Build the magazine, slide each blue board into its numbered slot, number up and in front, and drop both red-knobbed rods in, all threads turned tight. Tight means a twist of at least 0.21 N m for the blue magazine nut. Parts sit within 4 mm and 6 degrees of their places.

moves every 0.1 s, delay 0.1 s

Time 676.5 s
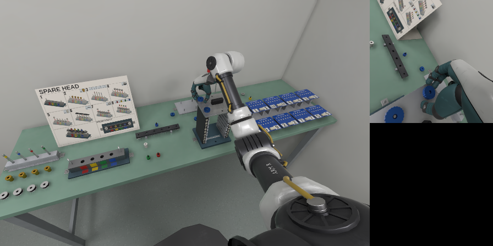C546 R521618403501600500412501547033t515523625i524571626m506570625r490540566l479540559e552599321 E472545

R500497499500456500500
R500498498500462500500
R499498498500470500500
R499498497500476500500
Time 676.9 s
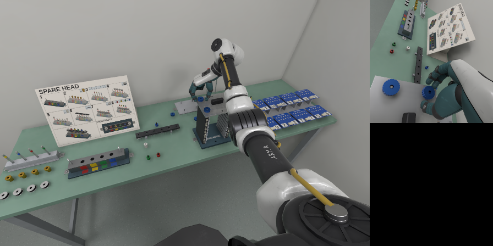C546 R521618403500600499400500496033t515523625i524571626m506570625r490540566l478539560e544583330 E472545

R499497497501484500500l501500500
hold
hold
hold
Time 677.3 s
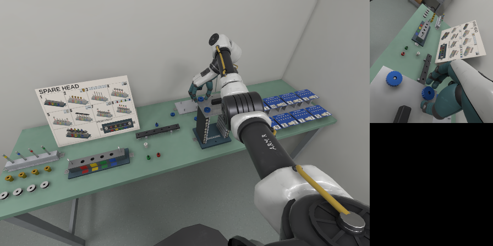C546 R521618403500600500402500482033t515523625i524571626m506570625r490540566l479539560e541575333 E472545

Rt500506500i500493500m500495500
R500498497500501500500
Rt500506500i500493500m500495500
R500498497500502500500i500493499m500495500
Rt500501499i499497499m500499500
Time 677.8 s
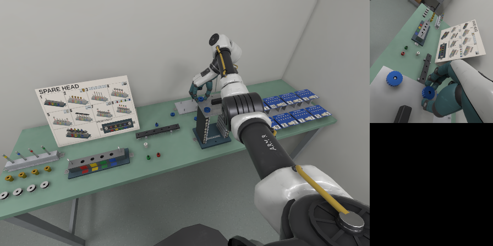C546 R521618403500600500402500483023t515527625i524565626m506566625r490540566l479539560e541576332 E472545

R500499497500503500500t500507498i499496499m500498499l500500499
R500499498500511500500t501513497i499494498m500496498r500500497l500500497
R500499498500520500500t502516496i499492498m500494498l501500497
R500498498500530500500m500494498r500500497
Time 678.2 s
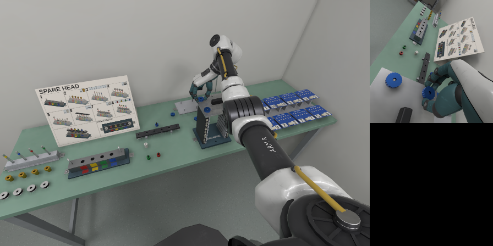C546 R521618403500600500400500493021t514528624i524564626m506565625r490540564l479539558e545584330 E472545

R500498497500537500500i498491497m500493497r500500497l501501497
R499498497500543500500
R499498498500547500500r500500497
R500498498500551500500r500501497l500500498
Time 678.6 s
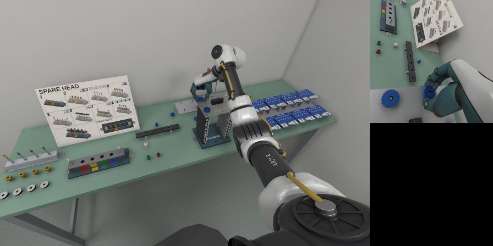C546 R521618403500600500410500544020t514529624i524563626m506565625r490540561l479540555e553600320 E472545

R500498498500552500500
R499498498500553500500t504514496r500501497l500500498
R499498498500554500500
R500498498500554499500
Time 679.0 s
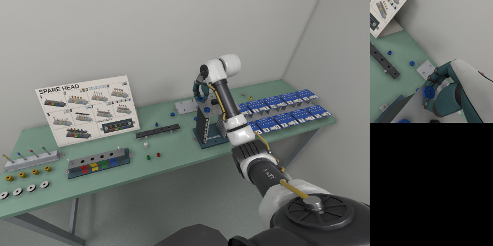C546 R521618403499600500460500592020t514529624i524564626m506565625r490541558l479540553e546610314 E472545

R500498498500553499500r500501499l500501499
R499498498499553499500
R499498498499553499500
R500498498499553499500t501514496r500501499l500501499
